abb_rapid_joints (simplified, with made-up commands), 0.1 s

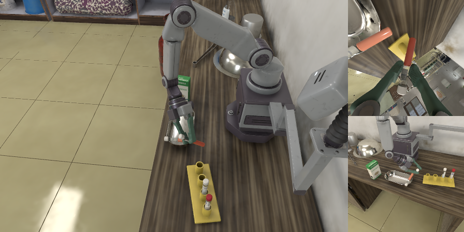R joints -12 54 122 -111 -48 70, 261 211 916, -36 64 -68, -67 33 66, 14. Camera 242 753 1615, 9 -68 -73, -99 -11 -2
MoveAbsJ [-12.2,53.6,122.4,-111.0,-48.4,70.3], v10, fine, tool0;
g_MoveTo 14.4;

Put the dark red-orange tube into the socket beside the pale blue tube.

MoveAbsJ [-15.9,52.0,127.2,-99.7,-49.2,49.3], v500, fine, tool0;
g_MoveTo 9.8;
